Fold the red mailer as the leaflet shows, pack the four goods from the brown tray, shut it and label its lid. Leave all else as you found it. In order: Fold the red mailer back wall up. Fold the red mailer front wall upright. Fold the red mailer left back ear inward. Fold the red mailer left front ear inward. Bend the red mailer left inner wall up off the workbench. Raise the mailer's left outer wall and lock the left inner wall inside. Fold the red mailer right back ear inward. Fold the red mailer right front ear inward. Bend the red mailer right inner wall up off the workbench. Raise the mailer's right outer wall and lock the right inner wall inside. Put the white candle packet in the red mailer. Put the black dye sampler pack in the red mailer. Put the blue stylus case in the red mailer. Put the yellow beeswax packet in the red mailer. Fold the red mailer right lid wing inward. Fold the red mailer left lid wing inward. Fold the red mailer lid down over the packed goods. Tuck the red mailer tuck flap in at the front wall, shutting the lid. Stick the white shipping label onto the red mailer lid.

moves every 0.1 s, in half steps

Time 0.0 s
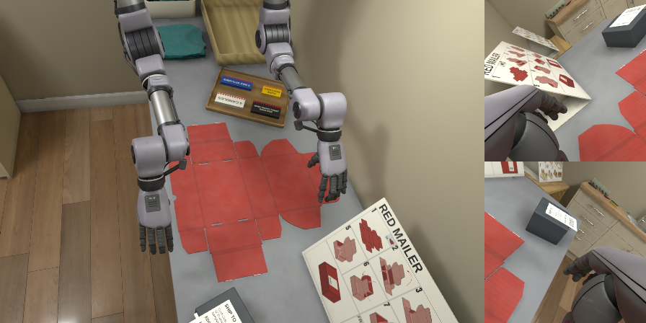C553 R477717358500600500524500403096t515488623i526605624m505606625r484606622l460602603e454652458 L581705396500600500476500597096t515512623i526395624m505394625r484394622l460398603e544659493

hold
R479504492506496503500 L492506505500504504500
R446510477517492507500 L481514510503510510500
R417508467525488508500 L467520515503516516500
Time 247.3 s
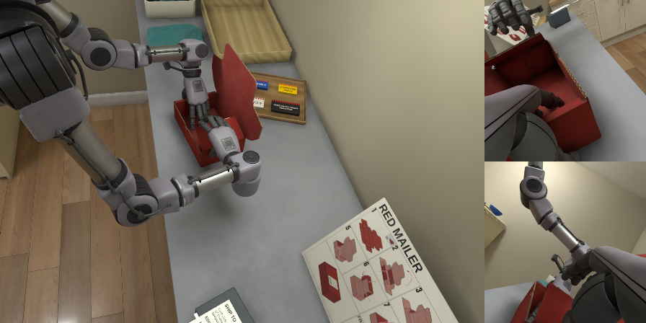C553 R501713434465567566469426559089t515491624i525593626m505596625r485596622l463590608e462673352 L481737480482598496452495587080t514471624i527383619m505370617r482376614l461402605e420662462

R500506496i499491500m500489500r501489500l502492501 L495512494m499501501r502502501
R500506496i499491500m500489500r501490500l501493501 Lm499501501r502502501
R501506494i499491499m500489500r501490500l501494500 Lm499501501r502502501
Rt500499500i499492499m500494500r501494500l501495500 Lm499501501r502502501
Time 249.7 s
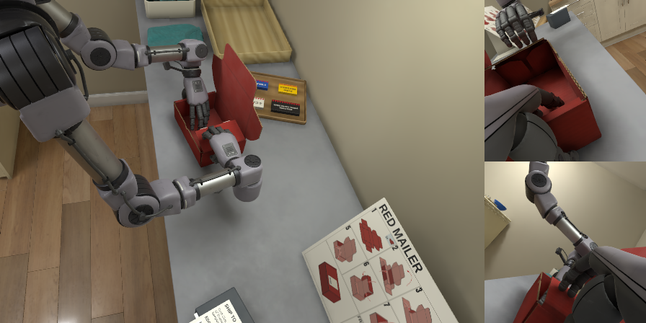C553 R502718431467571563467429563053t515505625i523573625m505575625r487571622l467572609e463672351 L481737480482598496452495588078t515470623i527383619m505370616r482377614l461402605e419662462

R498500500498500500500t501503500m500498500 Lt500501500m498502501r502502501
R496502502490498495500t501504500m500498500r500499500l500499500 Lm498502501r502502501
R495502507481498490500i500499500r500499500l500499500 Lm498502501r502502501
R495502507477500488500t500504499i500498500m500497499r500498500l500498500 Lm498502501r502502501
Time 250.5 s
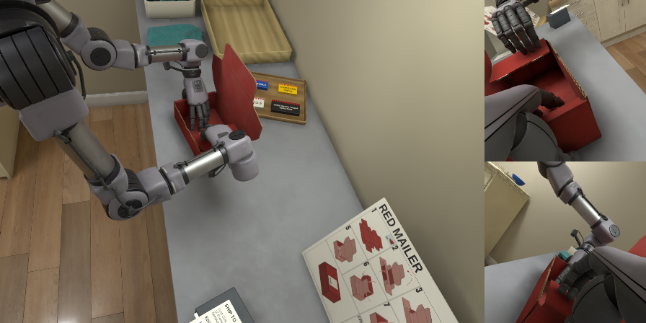C553 R501720433479589540458455579042t515511625i522567625m505569625r488565622l468565609e456675356 L481737480482598495452495588079t514471623i527383619m505370616r482377613l461402605e419662462

R496506504477500488500t500507499i500495499m500494499r500495500l501496500 Lm498502501r503502501
R496506504477500488500t501508499i500495499m500494499r500495500l501496500 Lm498502501r503502501
R497508506477500486500t501508499m500494499r500496500l501496500 Lm498503501r503502501
R495508507477500486500i500497501r500498499 Lm498502501r503502501
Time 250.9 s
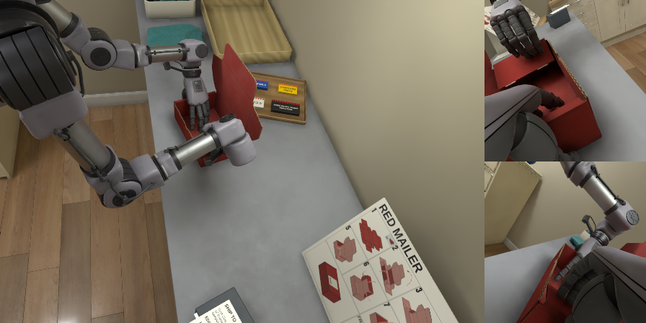C553 R501721433488596524455474585033t515514624i522562624m505563625r488559622l469560609e451675364 L481737480482598496452495588079t514471623i527383619m505371616r482377613l461402605e420662462

R495508507477500488500t500504500m500498501r500498499 Lm498502502r503502501
R495510507475500488500t500503500i500500501m500499500l500499500 Lm498502502r503502501
R495514507475500488500t500502500m500500501r500501500 Lm498502501r503502501
R494518505475500488500t500501500r500501500 Lm498502501r503502501
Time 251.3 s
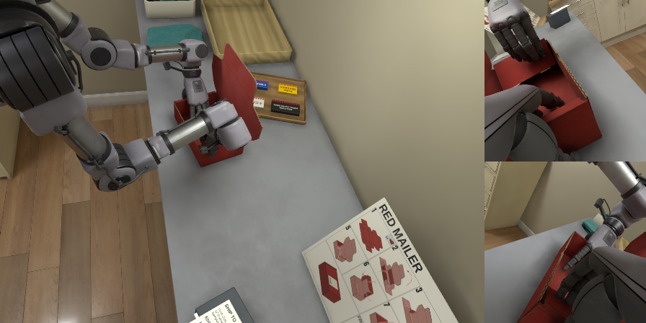C553 R501723434496600508454491588032t515514624i522561625m505562625r488558621l470559609e446675374 L481737480482598495452495588079t515471623i527383619m505371616r482377613l461402605e420662463

R494518505477500488500i500501500 Lm498502501r503502502
R496512502485500491500t500501500m500499500r500501500 Lm498503502r503502502
Ri500501500 Lm498503502r503502502
R498504498i500501500 Lm498503502r503503502
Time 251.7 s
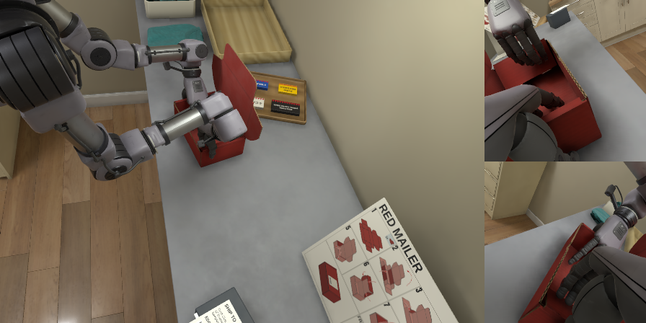C553 R501725434502600497454504589034t515513624i522562625m505562625r488560621l470558609e443674380 L481737480482598496452495588079t515471623i527383619m505371616r482377614l461402605e420662462

Lm498503501r503502501
R498504498500498502500t500505500i500499500 Lm498503501r503502501
R501506494495500510500t500510499i500496499m500498499 Lm498503501r503502501
R505508490490502521500t501514499i499493499m500495499 Lm498503502r503502501
R505510490486502525500t501514498i499493498m500493498l501496500 Lm498503502r503502502
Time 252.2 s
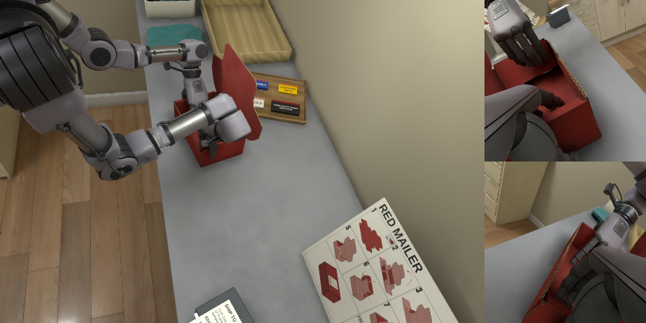C553 R501726433496600494454504589030t515516624i522560625m505562625r488560621l470558609e447673380 L481738480482598496452495588079t514471623i527383619m505371616r482377613l461402605e419662462

R505510492486500523500t501513499i499493499m500491498r500499500 Lm498503502r503502502
R503510494488500525500t501512498i499493498m500492497l501495500 Lm498502501r503502501
R503512490486502527500t501513498i499493499m500492498 Lm498503501r503502501
R503516490484502527500t501514498i499492498m500491498r500499500l501497500 Lm498503501r503503501
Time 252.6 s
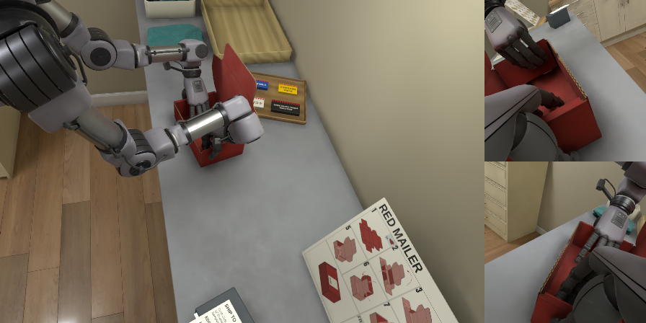C553 R502727432475596484453503588018t515523624i521555624m505557625r488559621l470554610e458670382 L481738480482598496452495588079t515471623i527383619m505370616r482377613l461402605e419662462

R503518488484500527500t501514497i499491497m500490497 Lm498503502r503503502
R501516486486502525500t501516496i499491496m500490497r500499500l500496499 Lm498503502r503503502
R499514486488502521500t501516496i499490496r500499500l500496499 Lt500499500m498503502r503503502
R497514486 Lt500500501m498503502r503503502
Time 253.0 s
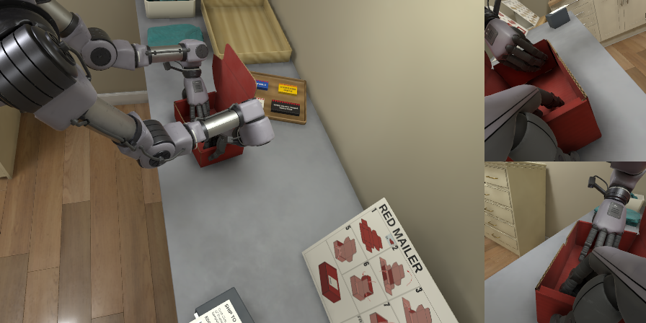C553 R502728431460589476453503588010t515527623i521552624m505553625r488558621l471553610e468665386 L481738480482598496452495588079t515471623i527383619m505370616r482377613l461402605e420662462

R497512486496500504500t501516496i499490497m500492497r500498499l500496499 Lt500499500m498504502r503504502
Rt501517495i499490496l500497499 Lm498504502r503504502
R497510484 Lm498504502r504504502
R497510484498502500500t501518495i499489495m500492497l499497499 Lm498504502r504503502
